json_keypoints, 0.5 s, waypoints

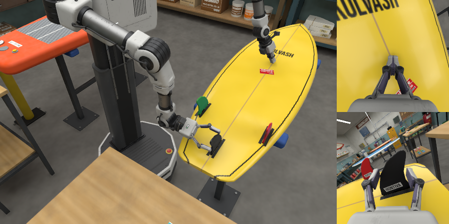R 626 -14 34, 97 26 -2, 23 -86 -45, 67. L 449 731 0, 33 42 -85, 94 -20 27, 0. Camera 975 -549 773, -55 48 -69, 67 74 -1
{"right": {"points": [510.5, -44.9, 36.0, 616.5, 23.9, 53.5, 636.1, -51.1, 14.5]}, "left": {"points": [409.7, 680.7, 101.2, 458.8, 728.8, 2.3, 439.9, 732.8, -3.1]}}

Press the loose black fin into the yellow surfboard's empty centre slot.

{"right": {"points": [511.8, -45.8, 36.1, 619.1, 19.1, 49.0, 636.1, -48.2, 15.0]}, "left": {"points": [412.1, 682.9, 94.4, 460.9, 730.8, -4.8, 441.6, 734.8, -10.2]}}
